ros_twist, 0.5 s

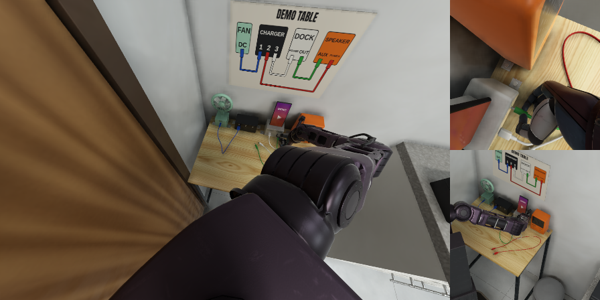R 248 -570 878, 83 15 -54, -48 -32 -82, 1, tips 14 27 90, 16 44 92, 5 38 52, -9 36 46, -18 35 42. Base. Head -42 60. Camera 97 -47 1560, 37 -33 -87, -67 -74 0

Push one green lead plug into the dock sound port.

twist: {linear: {x: 0.015, y: -0.011, z: 0.006}, angular: {x: 0.00, y: 0.00, z: 0.00}}
gripper: {position: 0.000}
thumb: {thumb_x: 0.003, thumb_y: 0.015, thumb_z: -0.011}
index: {index_x: 0.005, index_y: -0.014, index_z: -0.014}
middle: {middle_x: 0.000, middle_y: 0.000, middle_z: 0.000}
ring: {ring_x: 0.000, ring_y: 0.000, ring_z: 0.000}
little: {little_x: 0.000, little_y: 0.000, little_z: 0.000}
cmd_vel: {linear: {x: 0.000, y: 0.000}, angular: {z: 0.000}}
head: {pan: 0.00, tilt: 0.00}
